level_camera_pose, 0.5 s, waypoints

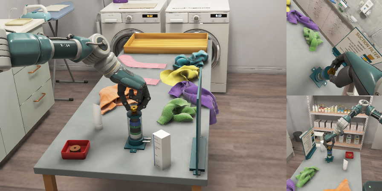R -54 494 1021, -1 100 0, 99 1 12, 18, tips 15 31 124, 24 64 125, 6 63 124, -10 41 57, -22 41 52. Base. Camera 629, -2 41 91, 100 5 0
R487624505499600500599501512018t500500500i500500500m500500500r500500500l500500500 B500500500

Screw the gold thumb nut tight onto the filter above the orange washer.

R487623505500600500557500418003t503514496i499493498m500495498r500501499
